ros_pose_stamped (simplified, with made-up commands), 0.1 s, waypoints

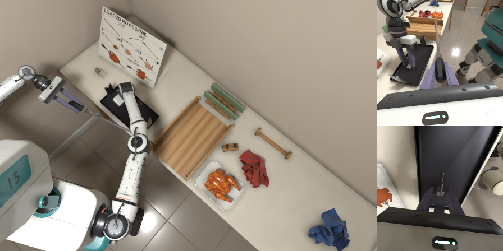R 642 16 36, 13 27 -95, -90 43 0, 42. L 484 161 180, -18 -79 -59, -98 14 11, 27. Base. Camera 169 -391 1286, 33 1 -94, 27 -96 9
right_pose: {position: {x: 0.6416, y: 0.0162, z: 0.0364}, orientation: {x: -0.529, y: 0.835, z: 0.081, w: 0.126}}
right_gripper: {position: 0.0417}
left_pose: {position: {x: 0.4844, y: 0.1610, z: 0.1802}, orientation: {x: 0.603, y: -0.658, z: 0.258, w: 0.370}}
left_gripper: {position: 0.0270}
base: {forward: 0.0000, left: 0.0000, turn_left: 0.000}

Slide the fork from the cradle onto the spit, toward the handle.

right_pose: {position: {x: 0.6435, y: 0.0197, z: 0.0260}, orientation: {x: -0.529, y: 0.835, z: 0.081, w: 0.127}}
left_pose: {position: {x: 0.4846, y: 0.1606, z: 0.1816}, orientation: {x: 0.598, y: -0.655, z: 0.265, w: 0.378}}
left_gripper: {position: 0.0000}
